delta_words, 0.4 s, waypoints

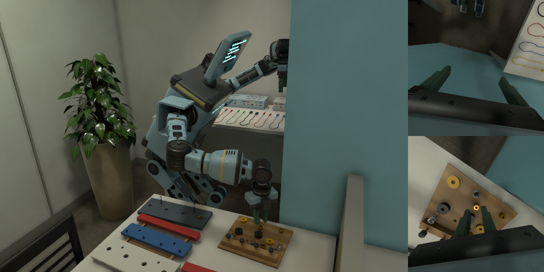R 178 743 954, 0 100 0, 95 0 33, 24. L 393 401 1587, 0 100 0, 41 0 91, 110. Base. Camera 1547, -2 38 92, 100 5 0

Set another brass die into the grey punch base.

R right 1 down 26 near 1 tipaway 0 L right 0 B500500500
